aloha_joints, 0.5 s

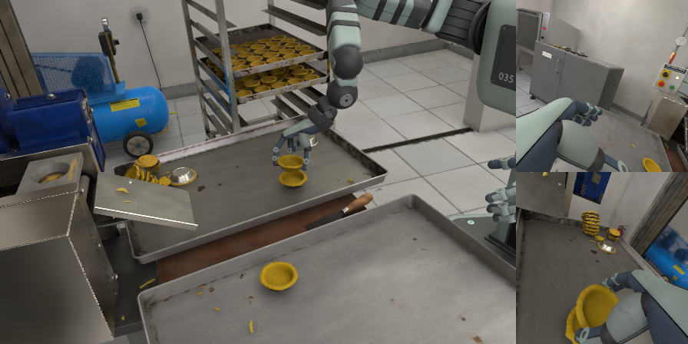R joints 117 40 46 117 65 36 46, 524 -266 67, 33 23 -91, 57 -82 0, 58, tips 13 7 105, 20 78 105, 5 76 106, -8 35 49. L joints 147 84 36 144 23 40 5, 480 209 256, 58 -73 -37, -79 -61 -4, 81, tips 13 10 103, 18 -89 104, 3 -89 105, -11 -90 102. Torso joints 473. Camera 956 505 606, -34 -77 -53, -88 46 -10
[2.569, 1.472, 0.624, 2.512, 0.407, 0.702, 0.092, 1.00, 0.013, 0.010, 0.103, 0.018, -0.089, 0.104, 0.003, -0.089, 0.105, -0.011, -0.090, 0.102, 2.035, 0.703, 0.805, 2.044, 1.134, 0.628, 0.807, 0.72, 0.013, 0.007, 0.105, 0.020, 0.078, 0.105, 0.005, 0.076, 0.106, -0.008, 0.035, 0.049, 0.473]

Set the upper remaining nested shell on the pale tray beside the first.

[2.569, 1.472, 0.624, 2.511, 0.407, 0.702, 0.092, 1.00, 0.013, 0.010, 0.103, 0.018, -0.089, 0.104, 0.003, -0.089, 0.105, -0.011, -0.090, 0.102, 2.041, 0.604, 0.846, 2.015, 1.165, 0.571, 0.853, 0.53, 0.013, 0.013, 0.105, 0.020, 0.075, 0.106, 0.005, 0.073, 0.105, -0.008, 0.035, 0.049, 0.473]
